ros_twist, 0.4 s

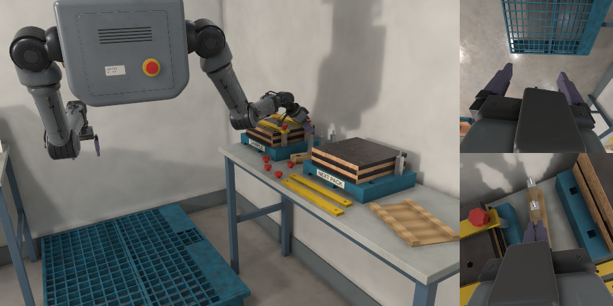R 350 -798 1001, -2 -64 -77, -100 2 0, 6. L 525 214 977, 0 0 -100, 0 -100 0, 94. Base. Camera -1128 45 1501, 90 -27 -34, -30 -95 -5

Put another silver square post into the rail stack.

right_twist: {linear: {x: -0.037, y: 0.001, z: 0.138}, angular: {x: 0.00, y: 0.00, z: 0.00}}
right_gripper: {position: 0.000}
left_twist: {linear: {x: 0.000, y: 0.000, z: 0.000}, angular: {x: 0.00, y: 0.00, z: 0.00}}
left_gripper: {position: 0.094}
cmd_vel: {linear: {x: 0.000, y: 0.000}, angular: {z: 0.000}}
